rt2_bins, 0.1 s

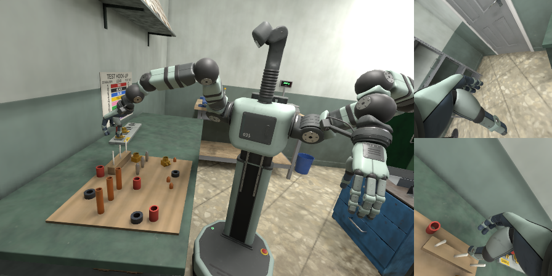R 428 -533 167, 1 0 -100, 22 -97 1, 37, tips 13 15 104, 20 64 106, 5 64 105, -8 34 55. L 505 267 242, 0 0 -100, -100 0 0, 81, tips 13 10 103, 18 -89 104, 3 -89 105, -11 -90 102. Base. Camera 941 107 455, -87 -36 -34, -42 90 11

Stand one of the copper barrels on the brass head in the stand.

0 142 140 125 128 128 128 140 128 128 128 128 128 128 128 128 128 128 128 128 128 128 128 128 128 128 0 128 128 128 128 128 128 128 128 128 128 128 128 128 128 128
